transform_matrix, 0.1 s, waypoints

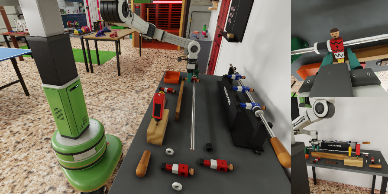R 721 329 899, 0 0 -100, -1 -100 0, 50. Base. Camera 693 -782 1366, -23 83 -50, 96 26 0
matrix: 1.000 -0.007 0.001 0.721 -0.007 -1.000 0.004 0.329 0.001 -0.004 -1.000 0.899; gripper: 0.050
base: 0.000 0.000 0.000

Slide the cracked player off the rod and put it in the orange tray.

matrix: 1.000 0.001 -0.001 0.721 0.001 -1.000 -0.004 0.329 -0.001 0.004 -1.000 0.899; gripper: 0.020
